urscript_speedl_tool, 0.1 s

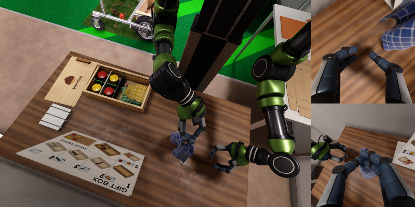R 162 490 94, 18 73 -66, -98 12 -13, 0, tips 0 -3 144, 12 1 145, -12 3 146. L 312 656 27, -47 86 -19, -43 -4 90, 26, tips 0 22 146, 12 -21 147, -12 -21 147. Base. Camera 813, 6 91 41, 100 -7 0

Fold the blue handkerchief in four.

speedl(in_tool([0.049, -0.038, -0.038, 0.17, 0.23, -0.31]), a=5) # right
rq_move(255) # right
set_thumb([0.000, 0.000, 0.000]) # right
set_index([0.000, 0.000, 0.000]) # right
set_middle([0.000, 0.000, 0.000]) # right
speedl(in_tool([0.000, 0.000, 0.000, 0.00, 0.00, 0.00]), a=5) # left
rq_move(203) # left
set_thumb([0.000, 0.000, 0.000]) # left
set_index([0.000, 0.000, 0.000]) # left
set_middle([0.000, 0.000, 0.000]) # left
set_base([0.000, 0.000, 0.00])
